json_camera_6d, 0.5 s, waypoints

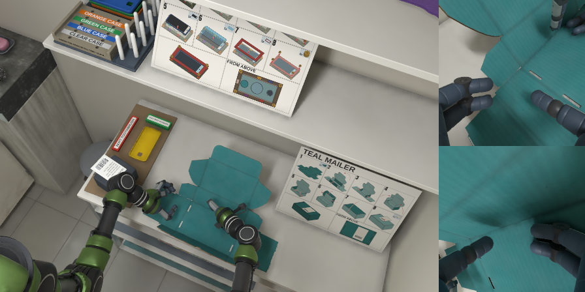R -9 260 1452, -28 5 96, 59 79 13, 43, tips 0 -31 129, 12 30 130, -12 29 131. L -168 198 1439, 64 2 77, 26 93 -24, 44, tips 0 31 130, 12 -30 131, -12 -30 130. Base. Camera 1407, 5 -50 -87
{"right": {"position": [-0.009, 0.260, 1.452], "rotation": [0.753, -0.607, 0.256, 0.595, 0.793, 0.131], "gripper": 0.043, "thumb": [0.000, -0.031, 0.129], "index": [0.012, 0.030, 0.130], "middle": [-0.012, 0.029, 0.131]}, "left": {"position": [-0.168, 0.198, 1.439], "rotation": [0.725, -0.356, -0.589, 0.265, 0.934, -0.239], "gripper": 0.044, "thumb": [0.000, 0.031, 0.130], "index": [0.012, -0.030, 0.131], "middle": [-0.012, -0.030, 0.130]}, "base": [0.000, 0.000, 0.000]}

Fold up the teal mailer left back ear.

{"right": {"position": [-0.012, 0.267, 1.462], "rotation": [0.751, -0.609, 0.255, 0.586, 0.793, 0.167], "gripper": 0.048, "thumb": [0.000, -0.031, 0.129], "index": [0.012, 0.030, 0.130], "middle": [-0.012, 0.040, 0.134]}, "left": {"position": [-0.155, 0.179, 1.502], "rotation": [0.706, -0.396, -0.587, 0.190, 0.905, -0.381], "gripper": 0.044, "thumb": [0.000, 0.031, 0.129], "index": [0.012, -0.030, 0.131], "middle": [-0.012, -0.030, 0.130]}, "base": [0.000, 0.000, 0.000]}
